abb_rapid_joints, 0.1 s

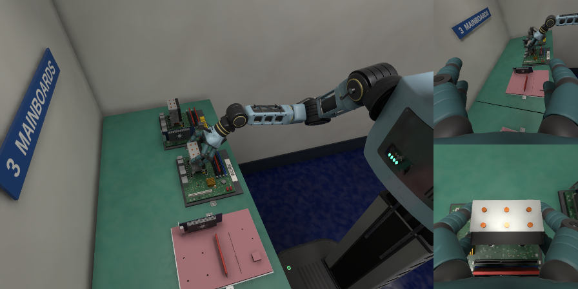R joints -9 36 13 103 39 -52 86, 523 -435 103, 73 -1 -68, -1 -100 1, 74, tips 19 -44 131, 19 46 131, -19 46 131, -19 -44 131. L joints 10 33 27 123 -73 86 -147, 420 227 418, 38 -91 -18, -88 -30 -36, 112, tips 19 66 131, 19 -66 131, -19 -66 131, -19 66 131. Torso joints 791. Base. Camera 611 205 813, -18 -67 -72, -96 27 -1
T_ROB_R: MoveAbsJ [-8.9,35.6,13.3,102.5,39.4,-52.5,86.5], vmax, fine, tool0;
T_ROB_R: g_MoveTo 74.5;
T_ROB_R: Set_thumb [19.1,-44.2,130.7];
T_ROB_R: Set_index [18.6,46.5,131.1];
T_ROB_R: Set_middle [-18.6,46.4,131.4];
T_ROB_R: Set_ring [-18.6,-44.4,131.4];
T_ROB_L: MoveAbsJ [10.3,32.9,27.2,122.7,-72.8,86.1,-147.0], vmax, fine, tool0;
T_ROB_L: g_MoveTo 111.7;
T_ROB_L: Set_thumb [18.6,66.1,131.0];
T_ROB_L: Set_index [18.6,-66.1,131.0];
T_ROB_L: Set_middle [-18.6,-66.2,131.0];
T_ROB_L: Set_ring [-18.6,66.1,131.0];
Set_torso [790.9];
Set_base [0.0,0.0,0.0];

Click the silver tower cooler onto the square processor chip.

T_ROB_R: MoveAbsJ [-8.9,35.8,13.4,103.0,39.5,-53.8,87.0], vmax, fine, tool0;
T_ROB_R: g_MoveTo 59.5;
T_ROB_R: Set_thumb [18.1,-5.7,122.2];
T_ROB_R: Set_index [18.6,-13.0,110.7];
T_ROB_R: Set_middle [-18.6,-12.6,111.4];
T_ROB_R: Set_ring [-18.6,13.1,110.9];
T_ROB_L: MoveAbsJ [10.8,33.1,26.8,122.5,-72.9,85.9,-146.7], vmax, fine, tool0;
Set_torso [789.5];
Set_base [0.1,0.0,0.0];
